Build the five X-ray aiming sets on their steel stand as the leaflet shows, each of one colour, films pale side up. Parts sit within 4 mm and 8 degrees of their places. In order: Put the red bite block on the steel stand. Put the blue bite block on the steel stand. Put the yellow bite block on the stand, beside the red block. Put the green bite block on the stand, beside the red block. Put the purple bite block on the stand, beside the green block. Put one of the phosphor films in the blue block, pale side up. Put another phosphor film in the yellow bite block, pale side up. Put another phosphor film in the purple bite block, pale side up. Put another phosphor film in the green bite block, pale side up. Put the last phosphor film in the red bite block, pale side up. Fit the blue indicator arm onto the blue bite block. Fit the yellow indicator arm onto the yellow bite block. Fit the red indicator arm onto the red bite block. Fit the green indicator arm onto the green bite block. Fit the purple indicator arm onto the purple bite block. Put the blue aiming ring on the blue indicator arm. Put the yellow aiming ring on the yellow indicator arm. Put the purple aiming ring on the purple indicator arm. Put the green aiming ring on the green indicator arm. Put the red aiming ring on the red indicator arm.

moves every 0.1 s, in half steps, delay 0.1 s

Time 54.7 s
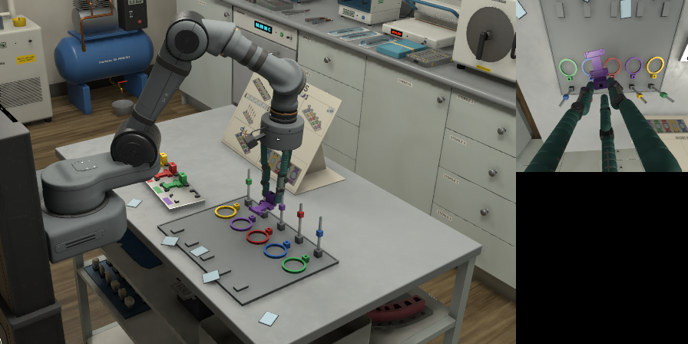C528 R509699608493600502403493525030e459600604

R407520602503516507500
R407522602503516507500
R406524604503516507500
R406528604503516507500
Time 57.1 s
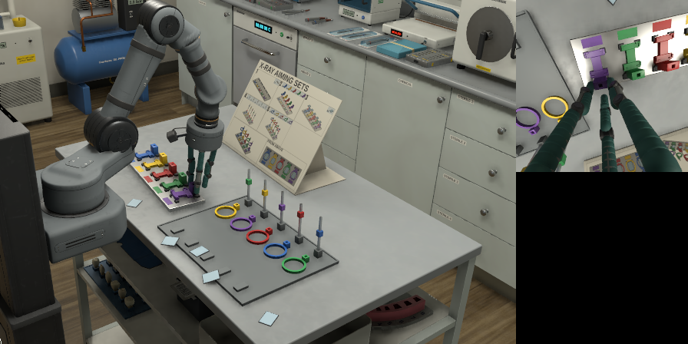C528 R462725659486599507414484549030e445604635

R506502503499500494500
R506500501503500492500
R504502501505500493500
R502500500505496495500
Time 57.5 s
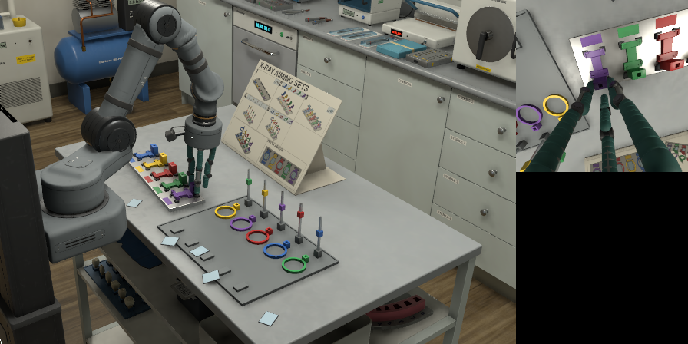C528 R462726659490599504414489550030e443604636

R504500501501492496500
R502502502497492493500
R499502504493496489500
R499504504493500489500
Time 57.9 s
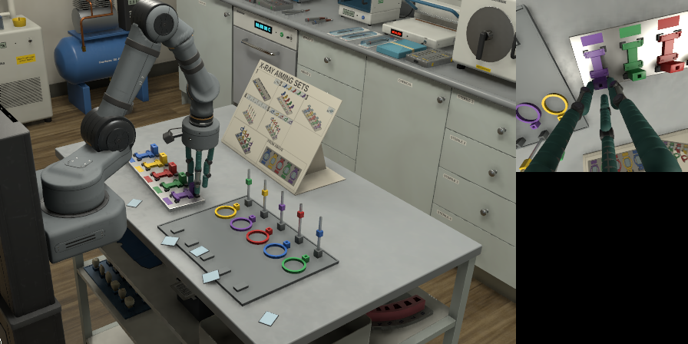C528 R462726660493600505413491548030e441603636

R500504502493502491500
R502504502
hold
hold
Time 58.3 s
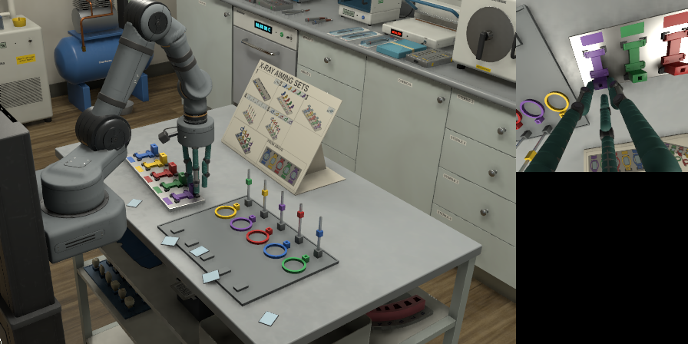C528 R461726660499600500413500549030e437603639

R502500500500500500500
hold
hold
hold
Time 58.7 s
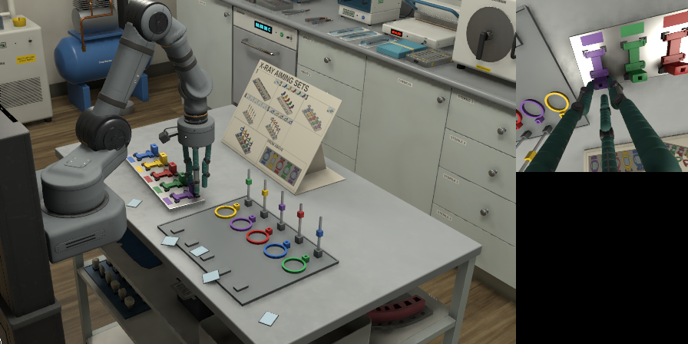C528 R461726660499600500413499549030e437603639

R500500500500500500512
hold
R502500500
hold
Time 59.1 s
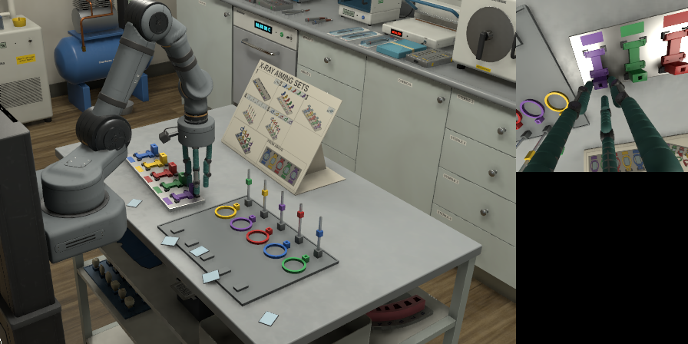C528 R462726660499600500413499549041e437603639

R498490500500498498500
R494466499502494498500
R480450495502478500500
R454456485500446500500
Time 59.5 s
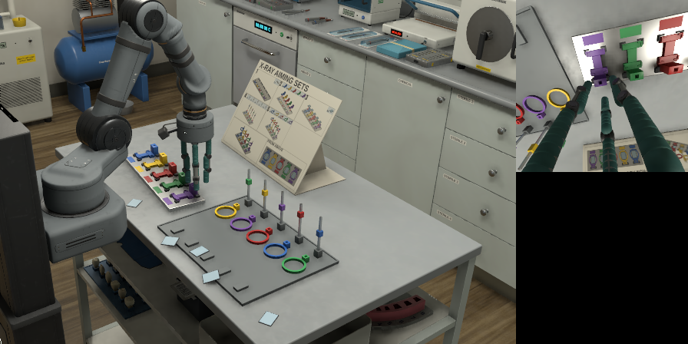C528 R460720660500600501409500542042e432600634

R430472478498418500508
R420486477498406500500
R426494479498412502500
R442500482498430502500e453494489
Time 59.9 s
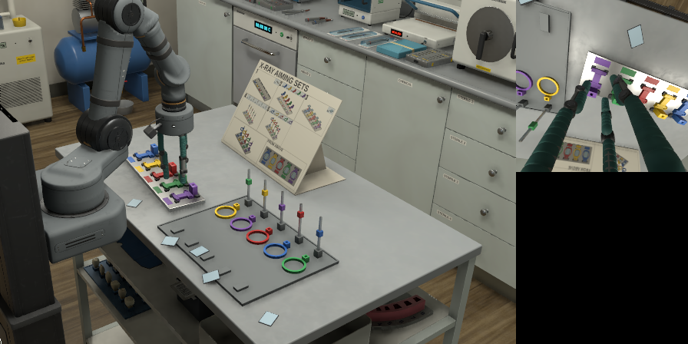C528 R446716655501600501401501487050e423596628

R454502485498444502500e445498502
R453502487498450500500e447500505
R450504485498444500500e441502504
R440508481498430500500e433504503
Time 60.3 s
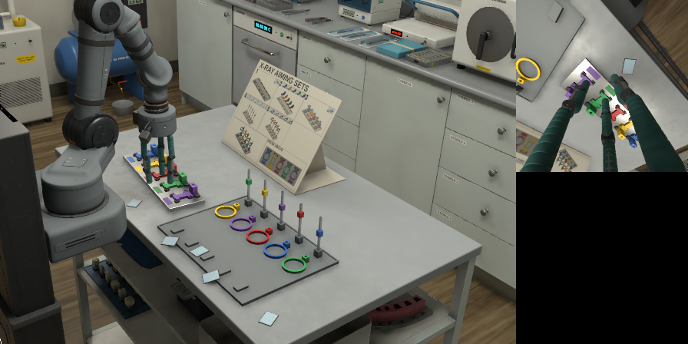C528 R434716652500600501419500441050e408596627

R430518478498422500500e435506501
R428536478498422498500e454514508
R440552481498434498500e476522515
R465554489498460500500e501528522
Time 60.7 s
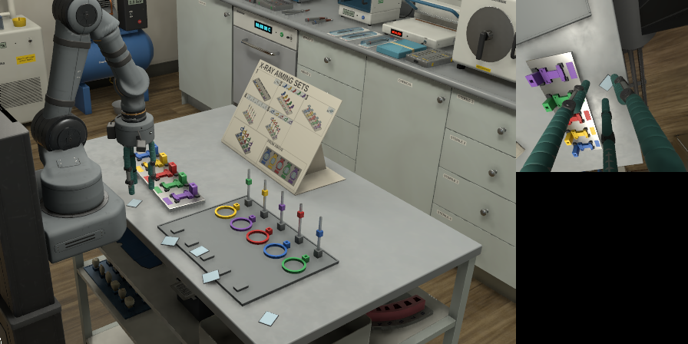C528 R421722648500600501458501409050e399597627

R485544494498484500500e513524522
R496522497e507516511
Re502502502
R500498500
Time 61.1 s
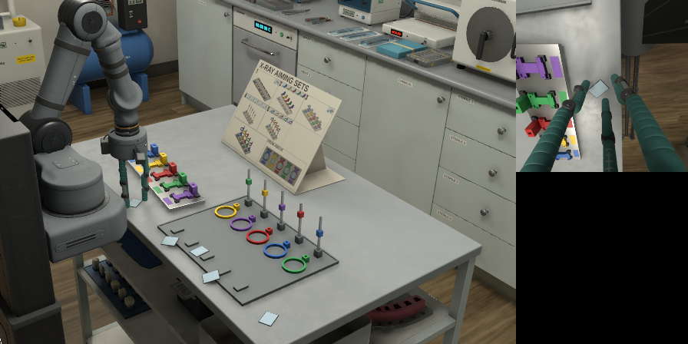C528 R418730647500600500470500405050e400602631

hold
hold
R500502500
R498506502
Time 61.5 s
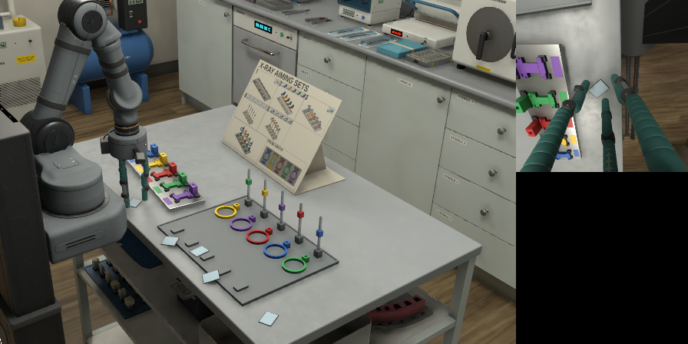C528 R418730647500600500469500405050e401602631

R497510504
R497510504e497512504
R498510502
R498510498
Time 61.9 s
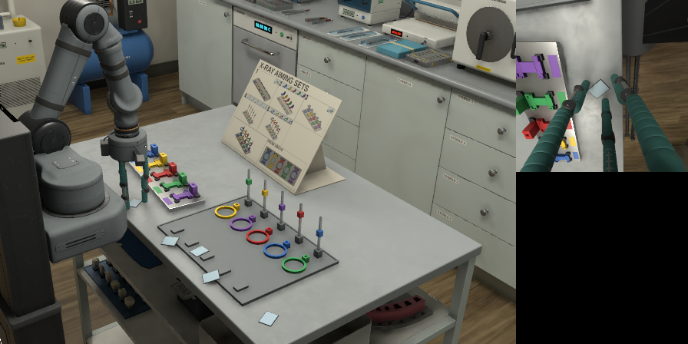C528 R418732647500600500470500405050e401603632

R502510500
R502508500e500508502
R500506500e496506499
R498506500e498508500
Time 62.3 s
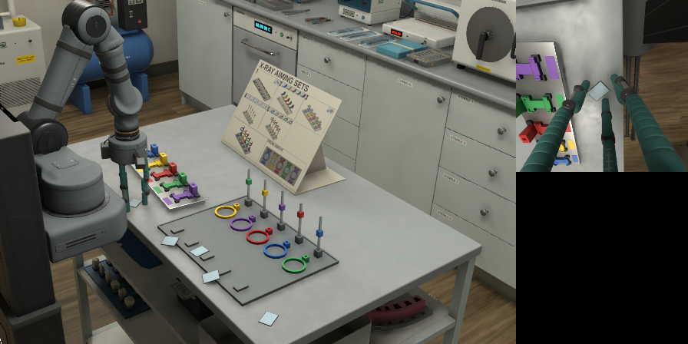C528 R418734647500600500469500405050e402605633

R500500500e500498500
hold
R498500500
hold
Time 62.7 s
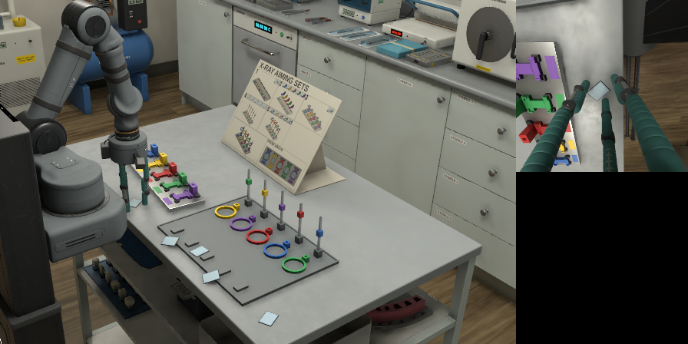C528 R417734647500600500469500405050e402605633

R500500500
hold
R500500500500502500484
hold
hold
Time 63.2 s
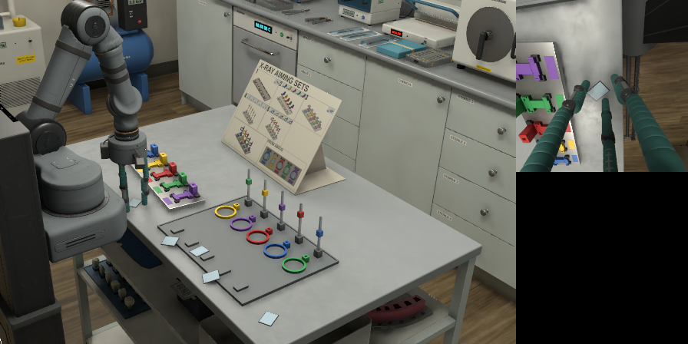C528 R417734647500600500469500405049e402605633

hold
hold
hold
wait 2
R498474512500504500500
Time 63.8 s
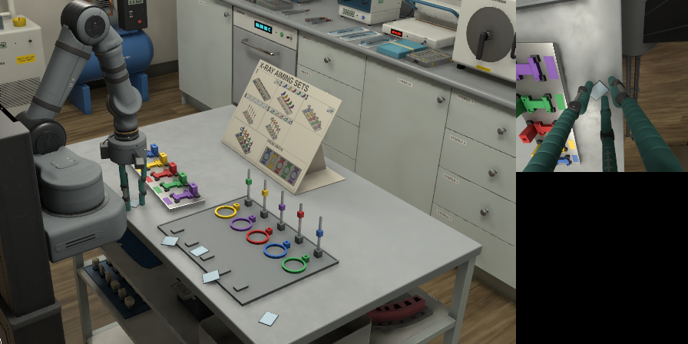C528 R417734647500600500469500405037e402605633

R497450534500510502500
R493448576499524504500
R492460616501538506500
R488472640503544508500e498520554
